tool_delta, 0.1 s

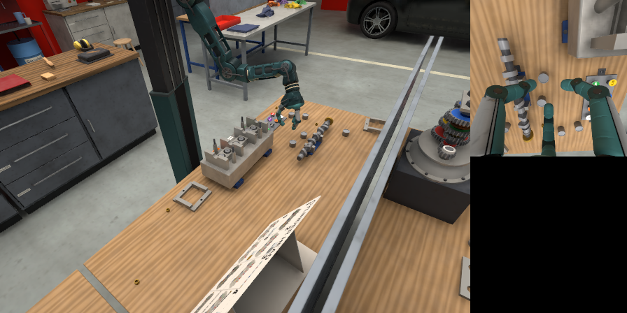R 215 662 998, -2 100 -2, -34 1 94, 48, tips 0 -32 153, 28 16 152, -28 16 152. Base. Camera 799, -4 65 76, 100 6 0

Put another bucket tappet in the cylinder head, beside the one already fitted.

R481497548500498500501t500500500i500500500m500500500 B500500500
